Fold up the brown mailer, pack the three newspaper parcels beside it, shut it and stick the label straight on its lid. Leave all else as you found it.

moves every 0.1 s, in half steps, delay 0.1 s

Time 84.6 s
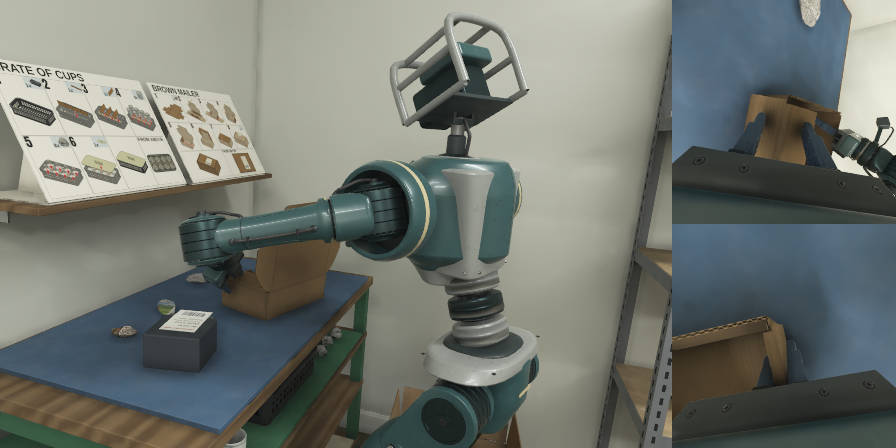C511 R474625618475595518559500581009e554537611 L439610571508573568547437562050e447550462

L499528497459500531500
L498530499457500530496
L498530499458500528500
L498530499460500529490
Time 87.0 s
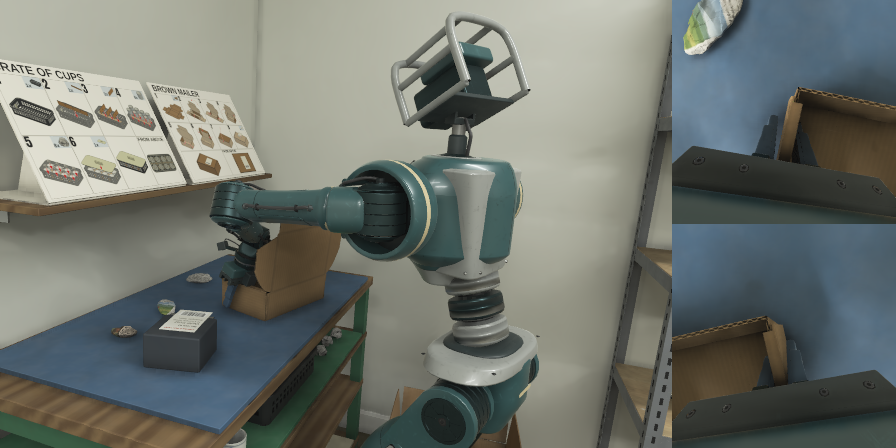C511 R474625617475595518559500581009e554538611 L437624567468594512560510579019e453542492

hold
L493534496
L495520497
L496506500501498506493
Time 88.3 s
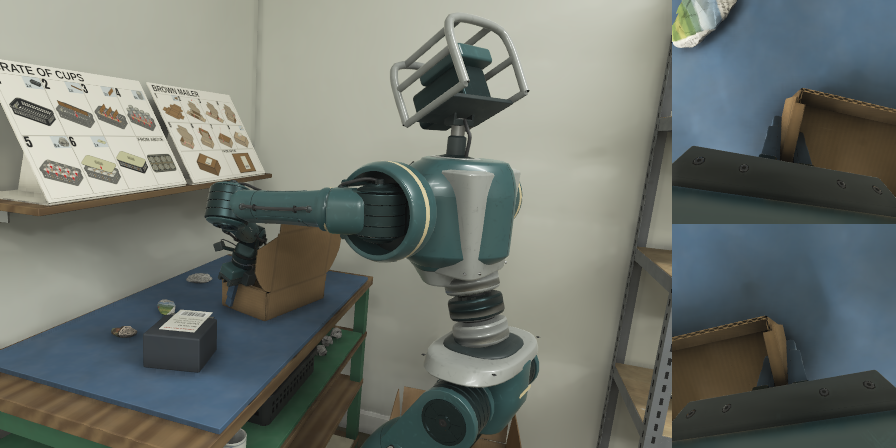C511 R474625617475595519559500581009e554538611 L438623568474595519560500580009e451541489

R490500494
R491502492502500504526
R489502491
R491496492
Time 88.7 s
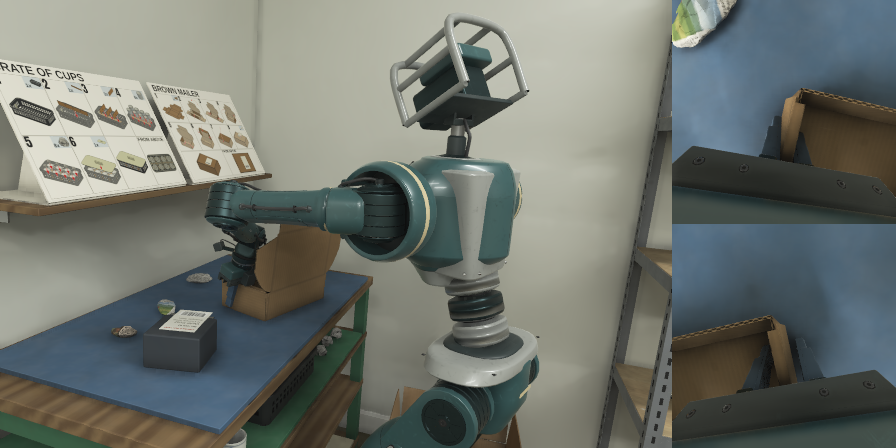C511 R473624617474595519559500581042e554537611 L437623568474595519560500580009e451542489

R493458493
R497416498
R500394504
R507406511502502501508 L497506498
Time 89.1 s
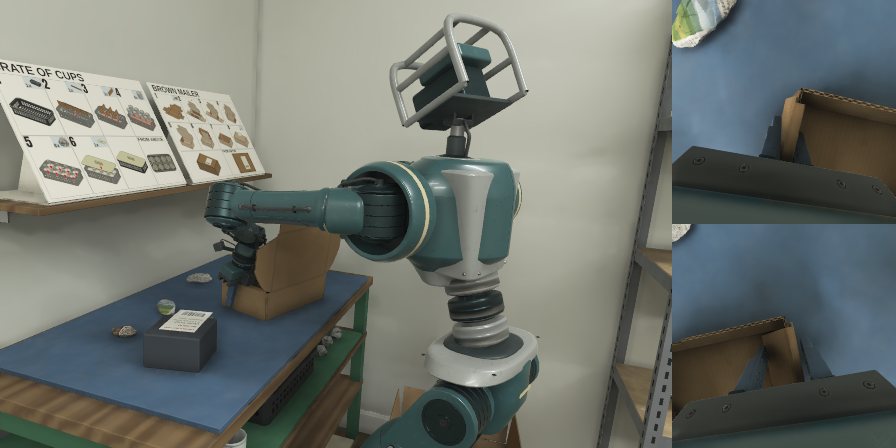C511 R472615615473594520559500581045e555532612 L437623568474595519560500580009e451541489

R530436538503506502500e540456519 L501506491
R555468566505512503513 L505506484
R569486582505514503500 L508508479
R569490582504514505507 L511508479503500502500
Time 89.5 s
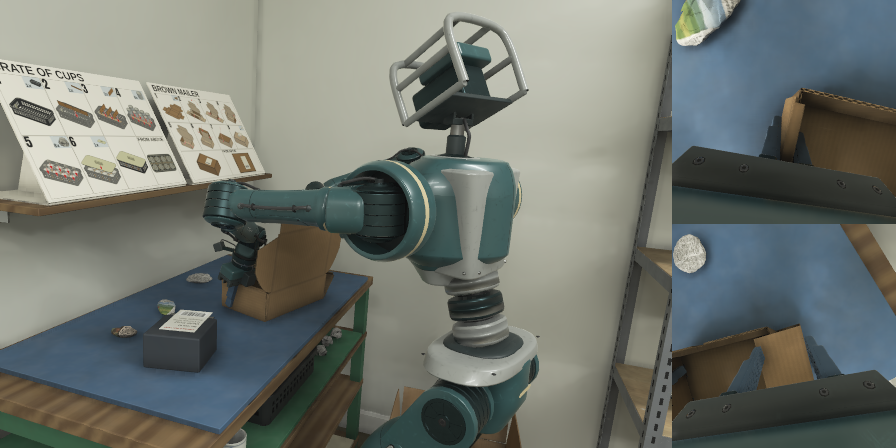C511 R478601623472593524563499578060e564523616 L438623566473595519559500581009e451541487

R569486582506514506500 L511508476
R572486581507514504508 L511508476
R574488573507514504500e573490516 L512508474
R580494565507514504508e575492512 L516508467
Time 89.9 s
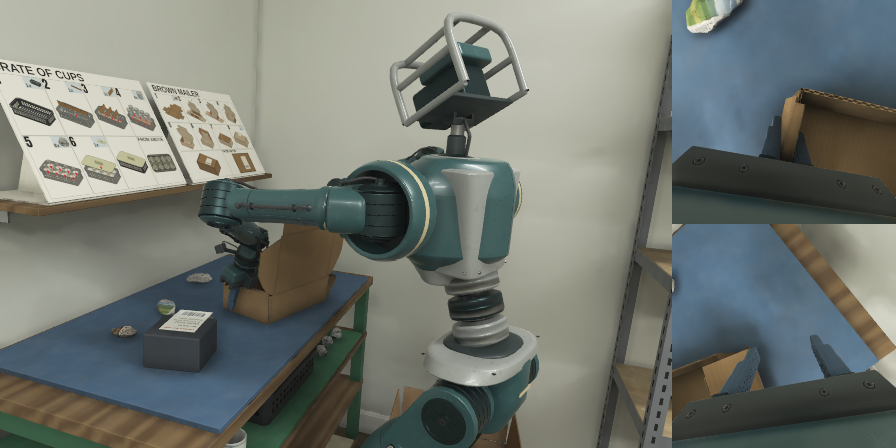C511 R493598640471591530570499571075e579522621 L440623562473595519559500581009e449540483

R590496548506516506500e590506512 L521508459503500502500
R599500534506518506509e601520509 L524508451
R602500529508518505500 L526508448502498504500
R600502528508516505509 L525508445
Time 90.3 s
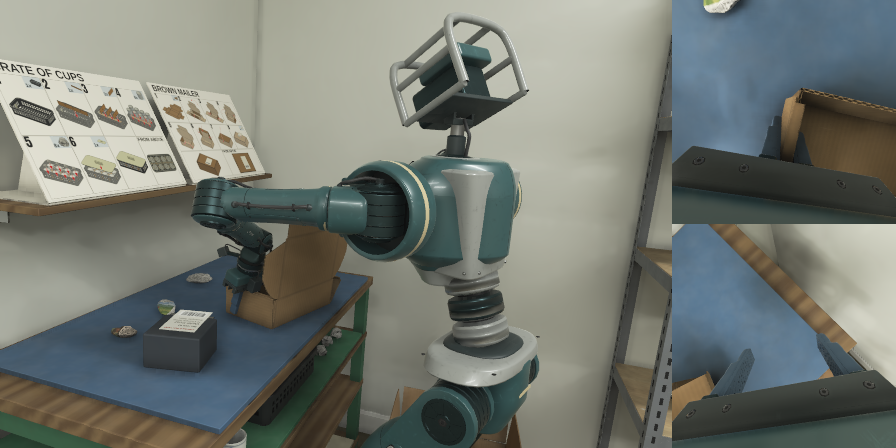C511 R512597651472588537578499562092e598523624 L444623554473595519558500582009e447539477

R602502529508516505500e607532488 L525508445
R599502527506516506503 L524508451503500502510
R578502523505514503500 L518506471
R554502515503510502503 L511506490503502502521
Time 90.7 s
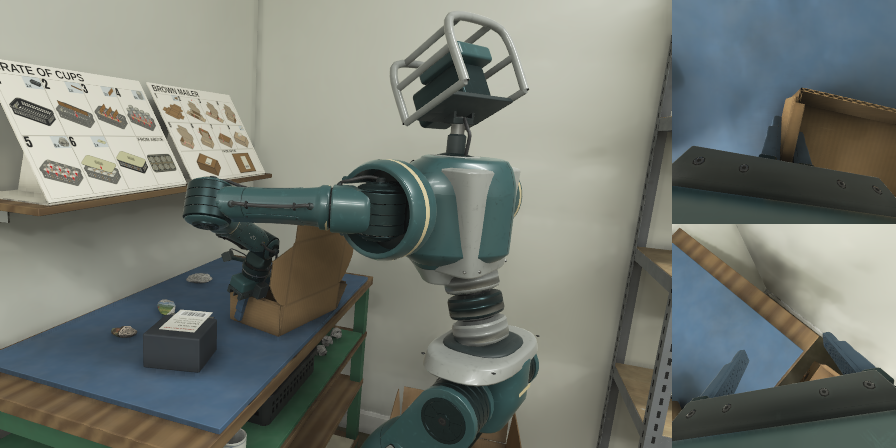C511 R534597657473585546585499553103e620529621 L449623544473594519556500583012e446538469

R537502512503506502500 L505504503
R539502510503506502503 L507504507501500503518
R539500510502506501500 L509502508
R536502511502506501500 L508496510502500501500
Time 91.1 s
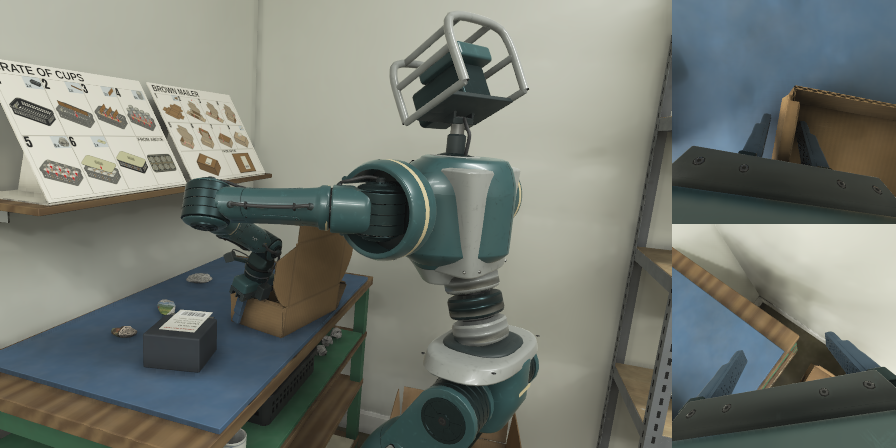C511 R544597660474583550588499547109e629531618 L450623543472594519557500582041e446538468

R521502508502504501500 L502468508
R508500503 L496434507
L494412506e500452486
L495410504
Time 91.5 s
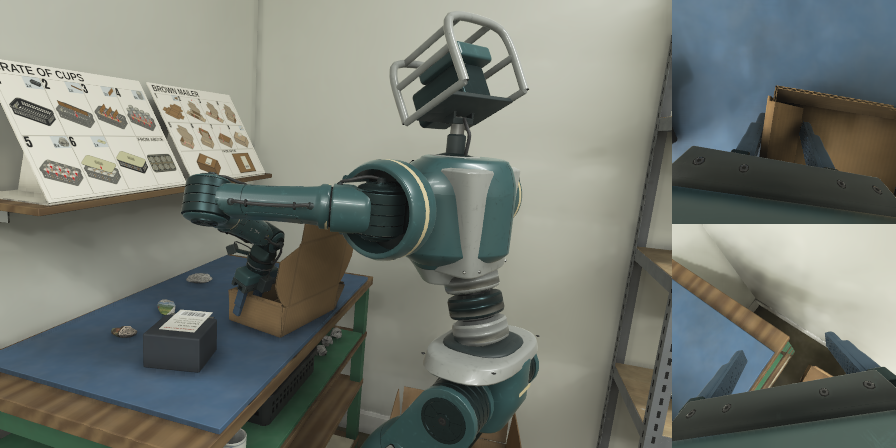C511 R549597661475582551589500545109e634533616 L450614545472594519557500582046e446532467

L495412504
L494418506
L495448504
hold
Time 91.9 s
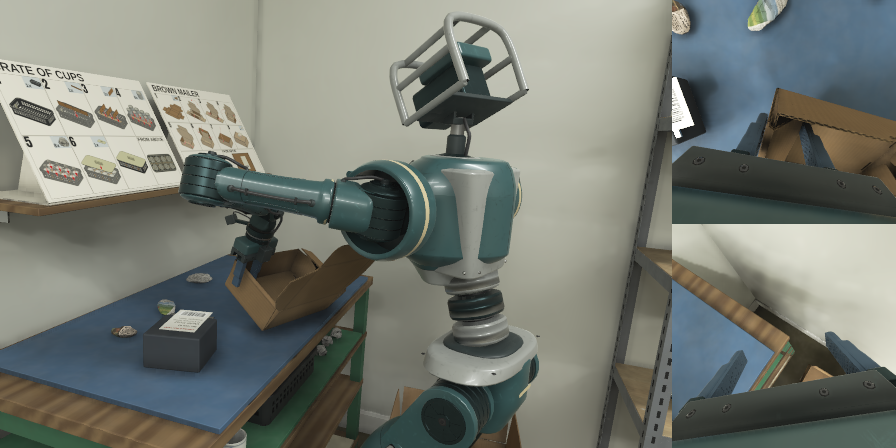C511 R549597661475582551589500545109e634533616 L449596545472594520557500582046e446525464

L500500500
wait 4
R500500500
hold
hold
